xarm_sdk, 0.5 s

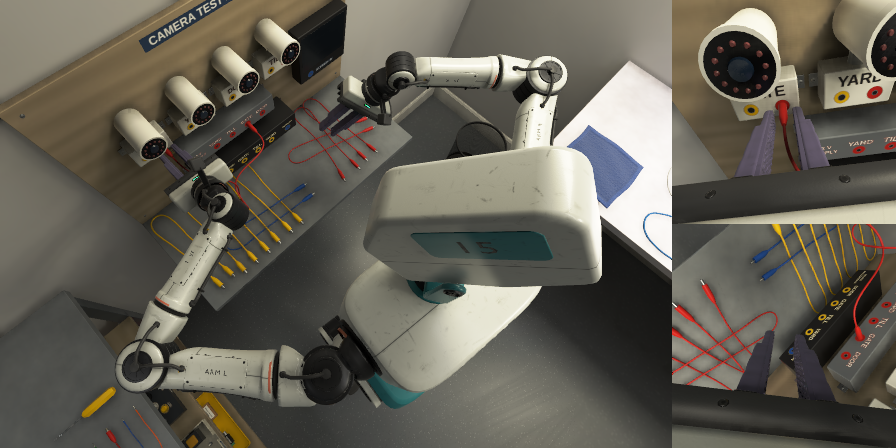R 530 -126 206, 34 46 -82, 51 64 57, 26. L 641 249 284, 93 12 -34, 12 -99 0, 24. Base. Camera 80 235 1038, 25 -24 -94, -60 -80 4
right.set_servo_cartesian([530.0, -125.7, 205.8, 144.9, -1.2, 142.1])
right.set_gripper_position(173)
left.set_servo_cartesian([641.4, 249.4, 284.3, -179.7, -70.2, 6.9])
left.set_gripper_position(158)
base.move(0.0, 0.0, 0.0)

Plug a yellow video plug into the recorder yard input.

right.set_servo_cartesian([537.4, -145.5, 180.5, 149.3, -27.2, 137.8])
right.set_gripper_position(193)
left.set_servo_cartesian([564.7, 240.7, 321.4, -179.8, -70.3, 3.5])
base.move(0.1, 0.0, 0.0)
